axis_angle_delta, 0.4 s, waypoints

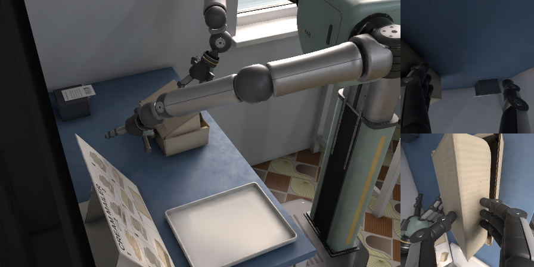R 475 -218 928, 53 9 -84, -83 -14 -54, 41, tips 0 -28 144, 23 31 147, 0 31 146, -23 30 146. L 690 -166 863, 22 -64 -73, 97 15 16, 126, tips 0 76 145, 23 -74 146, 0 -74 147, -23 -73 147. Base. Camera 828 1047 1820, -24 -74 -62, -96 29 1

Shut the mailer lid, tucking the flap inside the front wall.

right position: -0.3 -0.1 -1.3; rotation: -0.01 -1.00 0.03 2.1; gripper: 2.6; thumb: 0.0 0.4 0.0; index: 0.0 -0.3 0.0; middle: 0.0 -0.4 0.0; ring: 0.0 -0.3 0.0
left position: -0.2 -0.1 0.0; rotation: 0.15 -0.09 -0.98 0.3; thumb: 0.0 -0.1 0.0; index: 0.0 0.0 0.0; middle: 0.0 0.1 0.0; ring: 0.0 -0.8 -0.4
base: 0.0 0.0 0.0
